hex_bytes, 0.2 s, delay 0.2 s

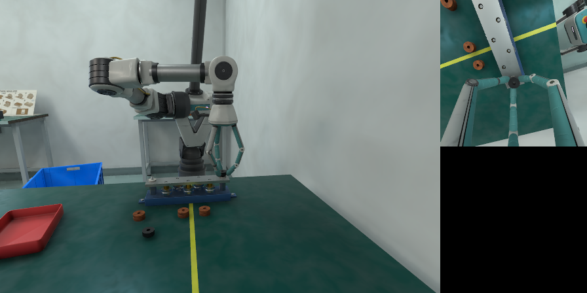R 8 245 687, 0 100 0, 65 0 76, 21, tips 0 -17 199, 16 9 199, -14 7 199. Base. Camera 329, 0 24 97, 100 0 0

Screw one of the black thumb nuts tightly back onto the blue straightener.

8047FA8028017FDDB4F77800800800800800800800800800800800800
